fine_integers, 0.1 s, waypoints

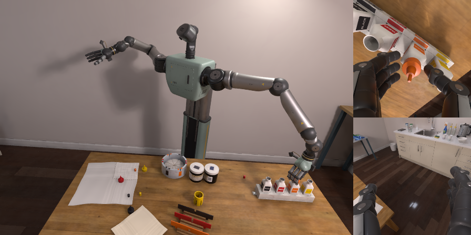R 436 -557 609, 92 -22 -34, -22 -97 3, 126, tips 0 -75 145, 23 74 147, 0 74 147, -23 74 147. L 62 828 142, 9 -3 -100, -91 41 -9, 42, tips 0 31 145, 23 -29 147, 0 -30 147, -23 -29 147. Base. Camera 1212 829 1007, -69 -54 -49, -64 77 5
43600,-55692,60923,24373,-2464,17128,12610,0,-7530,14509,2303,7364,14674,0,7364,14674,-2303,7364,14674,6169,82753,14212,-16804,25876,-1145,4247,0,3059,14515,2303,-2898,14658,0,-2958,14702,-2303,-2913,14667,0,0,0

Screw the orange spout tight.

43590,-55745,60905,24374,-2473,17134,12610,0,-7528,14510,2303,7360,14675,0,7360,14675,-2303,7360,14675,6159,82604,14226,-23812,19219,-759,4313,0,3107,14507,2303,-2926,14634,0,-3062,14705,-2303,-2922,14661,-3,-5,7
